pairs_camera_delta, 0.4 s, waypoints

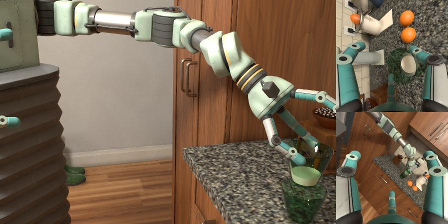R -285 -58 636, 76 -13 64, 65 14 -75, 142, tips 0 -82 147, 71 41 147, -71 41 147. L 273 54 696, 65 72 -25, -75 54 -38, 105, tips 0 51 149, 62 -36 146, -50 -31 148. Camera 437, 1 -95 -31

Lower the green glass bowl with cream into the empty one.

R: position x=+0 y=+0 z=+0 rotation rx=-0.1 ry=+0.0 rz=+0.0 | L: position x=-1 y=+49 z=+15 grip=-15 thumb thumb_x=+0 thumb_y=-9 thumb_z=-1 index index_x=+0 index_y=+0 index_z=+0 middle middle_x=+8 middle_y=+8 middle_z=+0
